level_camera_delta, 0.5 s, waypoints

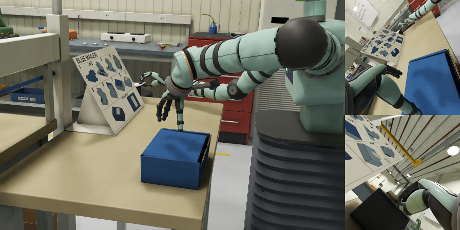R -128 373 1720, -85 50 14, -49 -87 9, 0, tips 13 36 102, 18 46 104, 3 47 104. L 10 313 960, -1 100 0, 49 0 -87, 81, tips 13 11 103, 17 -89 104, 4 -90 105. Base. Camera 1255, 1 29 96, 100 -4 0

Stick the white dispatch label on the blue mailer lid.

R480429504500500500500t501507498i499493498m500497499 L500500500t500500500i500500500m500500500
